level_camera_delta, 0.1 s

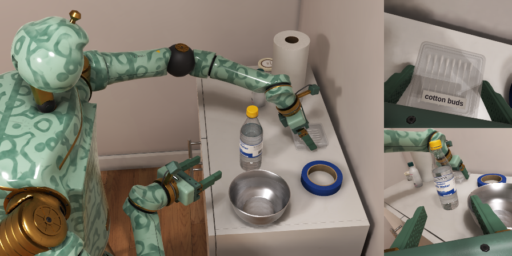R -14 932 872, 72 17 67, 68 -2 -73, 68. L 299 1045 1105, 50 87 1, 4 -2 -100, 99. Camera 1870, -4 67 74, 100 5 0

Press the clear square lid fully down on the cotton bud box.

R502501501500500500500 L499518500498500502490
